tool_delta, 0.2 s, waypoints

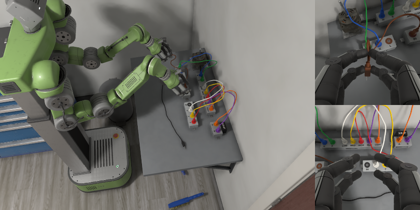R 79 1052 817, 61 78 9, 14 0 -99, 24, tips 18 -20 147, 18 20 146, -18 20 147, -18 -20 147. L 0 1107 1097, 63 78 5, -13 16 -98, 0, tips 19 9 144, 18 -7 144, -18 -10 145, -18 12 145. Base. Camera 1246, -5 82 56, 100 6 0

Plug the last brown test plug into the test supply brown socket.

R500500500500500500500i500500500m500500500r500500500 L527511503507515491500t500483491i500525485m500529484r500471484 B500500500
